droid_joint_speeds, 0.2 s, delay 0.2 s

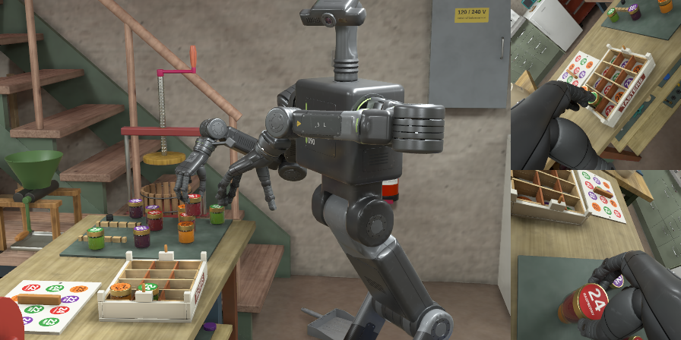R joints -26 37 42 129 65 -84 -19, 276 -414 161, 0 -1 -100, 95 32 -1, 44, tips 15 16 124, 24 75 126, 6 76 125, -10 41 57, -22 41 52. L joints 109 65 -104 133 89 -51 15, 346 147 292, 0 0 -100, -57 82 0, 96, tips 15 12 123, 21 -106 124, 4 -106 125, -13 -107 122, -28 -104 102. Torso joints 375. Base. Camera 1011 1564 740, -42 -88 -23, -90 44 -2

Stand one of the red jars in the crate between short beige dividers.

[1.04, 0.03, -1.21, -0.28, -0.57, -0.03, 0.60, 0.69, 0.000, 0.000, 0.000, 0.000, 0.000, 0.000, 0.000, 0.000, 0.000, -0.005, 0.009, -0.002, 0.000, 0.000, 0.000, 0.01, 0.00, 0.00, 0.00, 0.01, -0.01, 0.00, 0.00, 0.000, 0.000, 0.000, 0.000, 0.000, 0.000, 0.000, 0.000, 0.000, 0.000, 0.000, 0.000, 0.000, 0.000, 0.000, -0.003, 0.000, 0.000, 0.00]
